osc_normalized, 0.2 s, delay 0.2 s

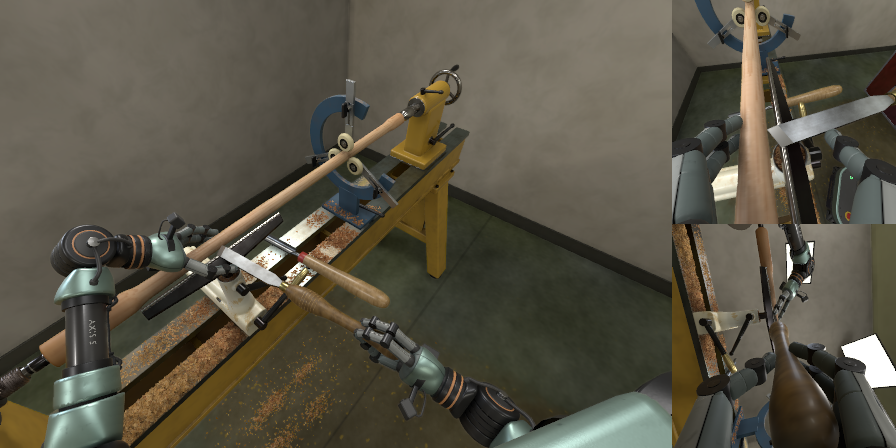R 354 -145 1115, 74 66 15, -7 -15 99, 12, tips 0 -15 143, 12 13 145, -12 15 145. L 607 91 1136, 30 -73 -62, -94 -35 -5, 90, tips 0 54 145, 12 -53 146, -12 -53 147. Base. Head -17 46. Camera 130 -23 1659, 66 -21 -72, -29 -96 0

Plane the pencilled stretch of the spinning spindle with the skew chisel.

[0.000, 0.000, 0.000, 0.000, 0.000, 0.000, 0.99, 0.000, 0.000, 0.000, 0.000, 0.000, 0.000, 0.000, 0.000, 0.000, 0.000, 0.000, 0.000, 0.000, 0.000, 0.000, -0.19, 0.000, 0.000, 0.000, 0.000, 0.000, 0.000, 0.000, 0.000, 0.000, 0.000, 0.000, 0.000, 0.000, 0.000]
